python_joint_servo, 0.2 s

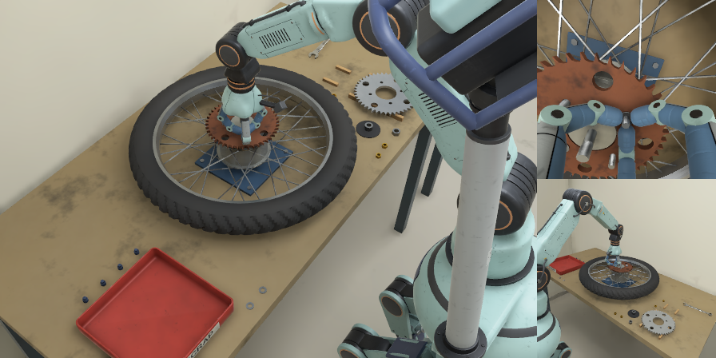R joints -9 27 88 -3 54 -69, 518 83 131, 0 -1 -100, 18 98 -1, 11, tips 0 -13 133, 12 7 133, -11 7 133. Torso joints 194. Base. Camera -168 777 1083, 44 -49 -75, -76 -66 -1
arm.servo_j([-0.160, 0.472, 1.537, -0.044, 0.950, -1.210])
arm.gripper.move(0.011)
arm.move_thumb(0.000, -0.013, 0.133)
arm.move_index(0.012, 0.007, 0.133)
arm.move_middle(-0.011, 0.007, 0.133)
torso.move(0.194)
base.move(0.000, 0.000, 0.000)

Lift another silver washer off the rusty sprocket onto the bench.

arm.servo_j([-0.160, 0.461, 1.531, -0.044, 0.966, -1.211])
arm.gripper.move(0.000)
arm.move_thumb(0.000, -0.009, 0.131)
arm.move_index(0.008, 0.004, 0.130)
arm.move_middle(-0.008, 0.004, 0.130)
